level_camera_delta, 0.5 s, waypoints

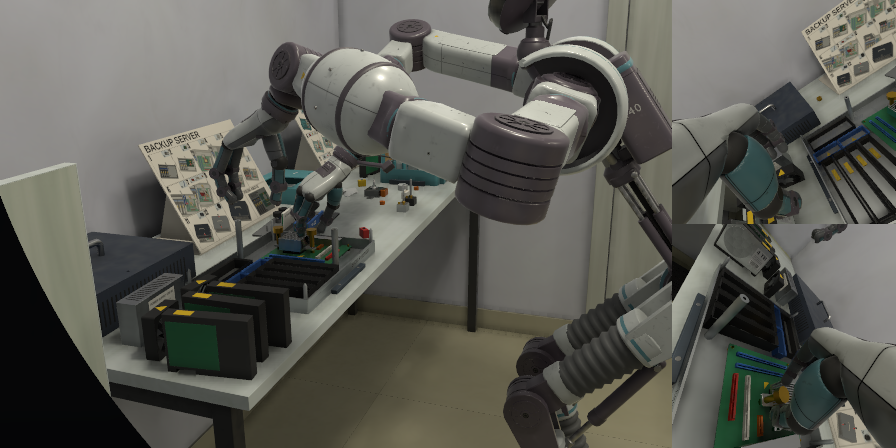R -73 470 1529, -24 95 20, -79 -7 -61, 20, tips 21 30 153, 23 86 155, 9 54 93. L -160 308 1228, -1 100 0, 92 1 -39, 63, tips 22 -17 153, 30 -99 154, 6 -100 154. Base. Camera 1325, -1 29 96, 100 4 0

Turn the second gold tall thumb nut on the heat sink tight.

R499501503473500478501t500500500i500500500m500500500 L500501500500500500500t500500500i500501500m500500500 B500500500
